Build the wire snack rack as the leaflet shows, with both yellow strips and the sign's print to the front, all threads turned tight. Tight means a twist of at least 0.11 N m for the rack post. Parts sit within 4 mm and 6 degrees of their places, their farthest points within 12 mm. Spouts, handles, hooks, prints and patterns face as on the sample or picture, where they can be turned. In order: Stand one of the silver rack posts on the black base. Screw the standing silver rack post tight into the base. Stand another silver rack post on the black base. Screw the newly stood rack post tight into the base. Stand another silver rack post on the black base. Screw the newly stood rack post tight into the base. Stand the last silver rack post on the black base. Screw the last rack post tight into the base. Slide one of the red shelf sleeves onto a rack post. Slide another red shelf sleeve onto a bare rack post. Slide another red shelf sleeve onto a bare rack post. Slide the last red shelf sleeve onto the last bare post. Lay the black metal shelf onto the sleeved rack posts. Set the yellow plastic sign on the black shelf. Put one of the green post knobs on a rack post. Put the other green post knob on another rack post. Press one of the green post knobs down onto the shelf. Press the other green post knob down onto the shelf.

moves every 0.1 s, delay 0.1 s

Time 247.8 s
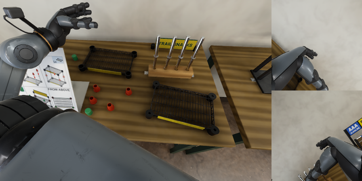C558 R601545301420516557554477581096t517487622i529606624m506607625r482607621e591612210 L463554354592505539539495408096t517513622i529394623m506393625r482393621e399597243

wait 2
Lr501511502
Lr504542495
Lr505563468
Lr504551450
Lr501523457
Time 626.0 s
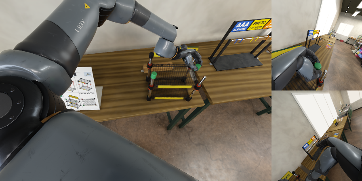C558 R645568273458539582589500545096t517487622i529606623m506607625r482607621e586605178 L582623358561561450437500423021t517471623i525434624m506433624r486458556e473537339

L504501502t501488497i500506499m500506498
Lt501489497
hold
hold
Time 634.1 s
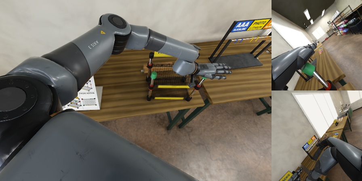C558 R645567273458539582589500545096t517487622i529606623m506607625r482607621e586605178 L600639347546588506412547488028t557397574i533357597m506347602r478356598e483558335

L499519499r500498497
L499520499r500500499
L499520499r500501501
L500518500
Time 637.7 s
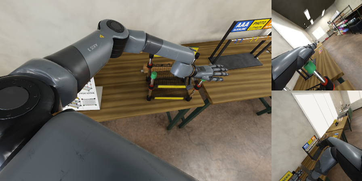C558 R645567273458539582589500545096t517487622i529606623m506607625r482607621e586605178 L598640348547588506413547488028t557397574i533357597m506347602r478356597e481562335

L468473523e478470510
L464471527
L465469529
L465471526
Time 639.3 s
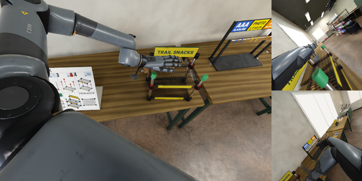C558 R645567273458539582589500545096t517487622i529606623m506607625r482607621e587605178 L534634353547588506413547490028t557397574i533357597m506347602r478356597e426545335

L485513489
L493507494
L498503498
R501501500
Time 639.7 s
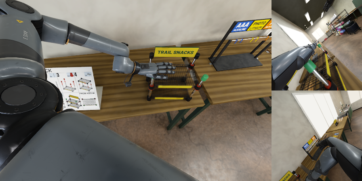C558 R645567273458539582589500545096t517487622i529606623m506607625r482607621e587605178 L530638350547588506413548490028t557397574i533357597m506347602r478356597e423548333

hold
hold
hold
hold
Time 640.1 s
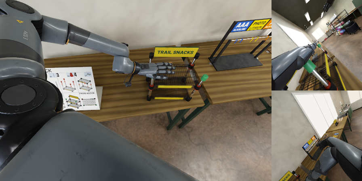C558 R645568273458539582589500545096t517487622i529606623m506607625r482607621e586605178 L530638350547588505413548490028t557397574i533357597m506347602r478356597e423548333

L502508498
L504517496
L503521496
L502519498
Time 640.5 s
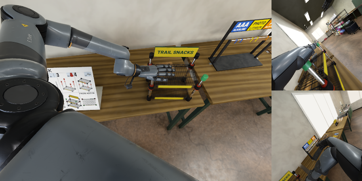C558 R645568273458539582589500545096t517487622i529606623m506607625r482607621e586605178 L531643348547588505413548490028t557397574i533357597m506347602r478356597e424553333

L500517500
L499518500
L499517501
L499517501
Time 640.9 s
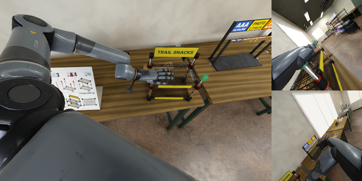C558 R645567274458539582589500545096t517487622i529606623m506607625r482607621e587605179 L532648349548587506413549490028t557397574i533357597m506347602r478356597e425558334

L498518501
hold
L500517502
hold
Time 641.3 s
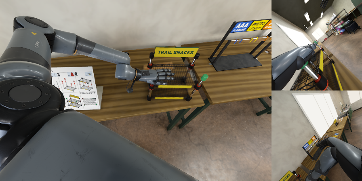C558 R645568274458538582589500545096t517487622i529606623m506607625r482607621e587605179 L532648349548587507413548490028t557397574i533357597m506347602r478356597e426558335

hold
L500520502
R503501504 L500522502498500501500
R503501505 L499523502
R503502506
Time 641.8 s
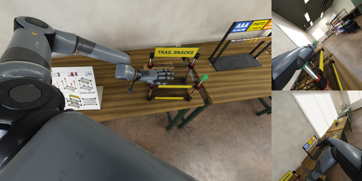C558 R645567274458538582589500545096t517487622i529606623m506607625r482607621e587605180 L533648350548587507413549491028t557397574i533357597m506347602r478356597e426558335

hold
hold
L502503505499500500500
R503502506
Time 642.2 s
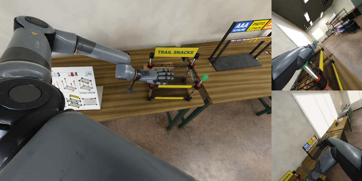C558 R645567274458538582589500545096t517487622i529606623m506607625r482607621e587605180 L532648350547588507413548491028t557397574i533357597m506347602r478356597e426558335

hold
hold
L499504500
R500500501
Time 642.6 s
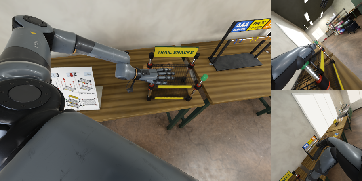C558 R645567274458539582589500545096t517487622i529606623m506607625r482607621e587605178 L532648349548588507413548490028t557397574i533357597m506347602r478356597e425557334

hold
L500504501500500500500
L499504501
L499503500
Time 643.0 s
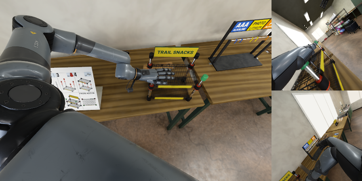C558 R645567274458539582589500545096t517487622i529606623m506607625r482607621e587605178 L532648349548588507413548491028t557397574i533357597m506347602r478356597e425557334

L498493499
R501501500 L498483498
L499484498499500500500
L499491499498499501500
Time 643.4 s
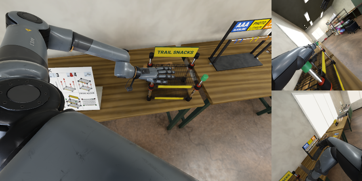C558 R645568273458539582589500545096t517487622i529606623m506607625r482607621e586605178 L531644348547588507413548490028t557397574i533357597m506347602r478356597e423555333

hold
hold
hold
hold
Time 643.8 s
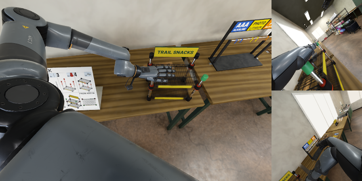C558 R645568273458539582589500545096t517487622i529606623m506607625r482607621e586605178 L531642348546588506412547489028t557397574i533357597m506347602r478356597e423552333

hold
L496493500500501499500
L490485501500501497500
L479481503501500495500
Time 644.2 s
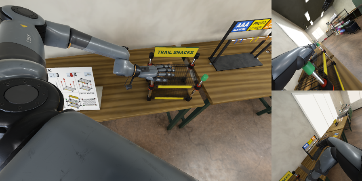C558 R645568273458539582589500545096t517487622i529606623m506607625r482607621e586605178 L530640349548588505413548489028t557397574i533357597m506347602r478356597e423551333

R499500500 L470482505501500493500
L468483505501500493500
L471485504501500494500
L480489503500501495500
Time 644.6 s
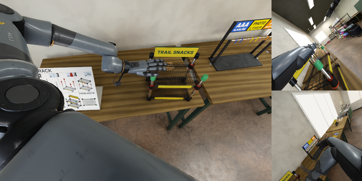C558 R645568273458539582589500545096t517487622i529606623m506607625r482607621e587605178 L519632351556583507418556490028t557397574i533357597m506347602r478356597e414546327

L488493502500501497500
L495497501500500499500
hold
hold
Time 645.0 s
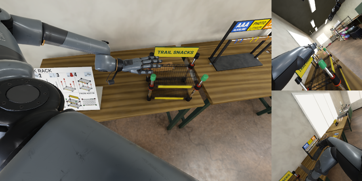C558 R645568273458539582589500545096t517487622i529606623m506607625r482607621e586605178 L514629352559580507420560490028t557397574i533357597m506347602r478356597e409543324

hold
hold
hold
L500500501
L500501501
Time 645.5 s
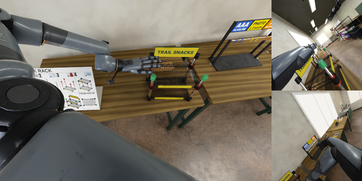C558 R645568273458539582589500545096t517487622i529606623m506607625r482607621e587605178 L514630352559580507420559490028t557397574i533357597m506347602r478356597e410543324

hold
hold
hold
hold
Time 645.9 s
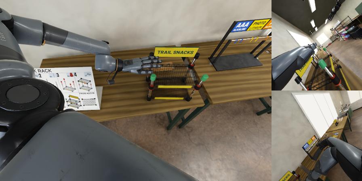C558 R645568273458539582589500545096t517487622i529606623m506607625r482607621e586605178 L514630352559580507420559490028t557397574i533357597m506347602r478356597e410543324

hold
hold
hold
hold
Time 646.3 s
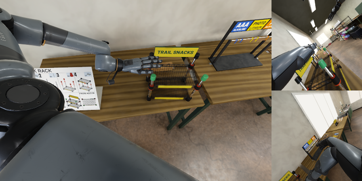C558 R645568273458539582589500545096t517487622i529606623m506607625r482607621e586605178 L514630352559580507420559490028t557397574i533357597m506347602r478356597e410543324

hold
hold
hold
hold
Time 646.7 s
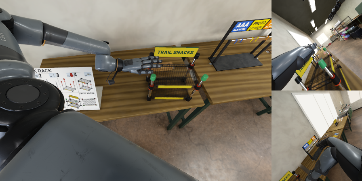C558 R645568273458539582589500545096t517487622i529606623m506607625r482607621e586605178 L514630352559580507420559490028t557397574i533357597m506347602r478356597e410543324

done
